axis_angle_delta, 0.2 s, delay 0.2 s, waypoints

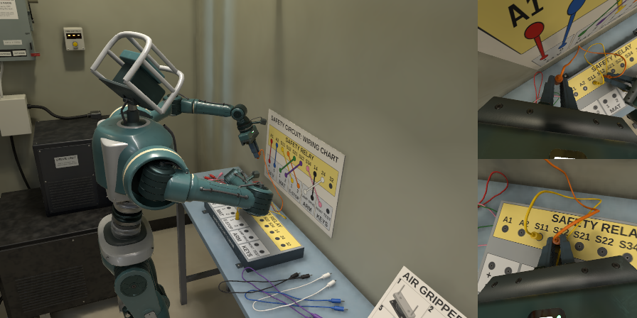R 493 69 926, 53 25 -81, 42 -91 -1, 12. L 589 240 1074, 35 -24 -90, -69 -72 -7, 13. Base. Camera -130 -1184 1774, 37 83 -42, 92 -39 3

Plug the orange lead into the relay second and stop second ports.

right position: -0.1 -0.2 -1.2; rotation: -0.96 0.16 -0.21 0.3; gripper: 0.0
left position: 0.1 0.0 0.0; rotation: -0.41 0.91 -0.08 0.1; gripper: 0.0
base: 0.0 0.0 0.0
